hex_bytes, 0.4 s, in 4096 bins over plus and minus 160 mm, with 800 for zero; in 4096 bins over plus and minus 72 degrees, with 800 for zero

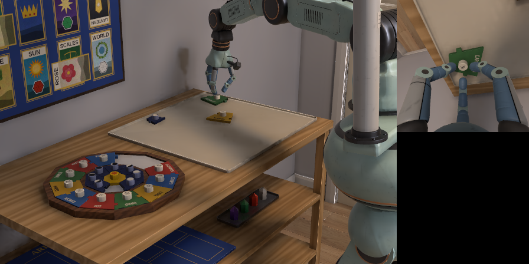R 58 658 2033, -7 99 9, -98 -6 -17, 31, tips 0 -23 146, 21 12 146, -20 12 147. Base. Camera 707, 0 37 93, 100 1 0

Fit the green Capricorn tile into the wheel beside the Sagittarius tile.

801805812800800800C71800800800800800800800800800800800800
